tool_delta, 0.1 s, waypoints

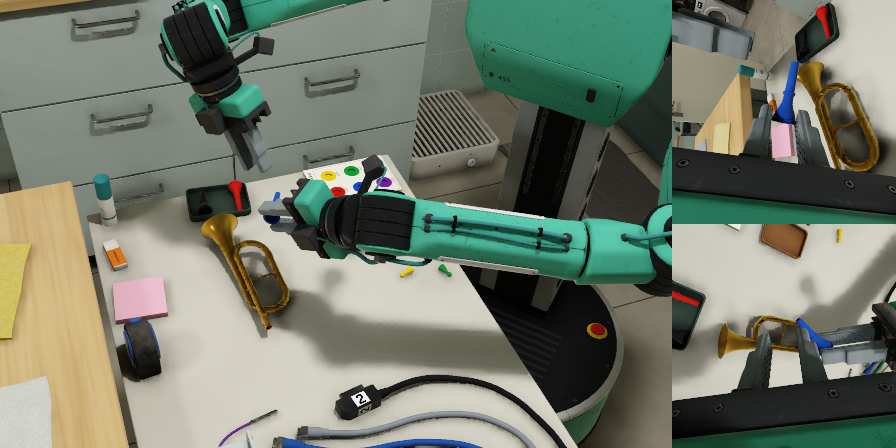R -88 779 958, 37 92 -14, 72 -38 -58, 26. L -57 817 881, -71 46 53, 50 86 -9, 24. Camera 963, 3 68 73, 100 -4 0

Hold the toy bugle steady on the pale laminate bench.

R483503515499504534500 L454523469486492472476
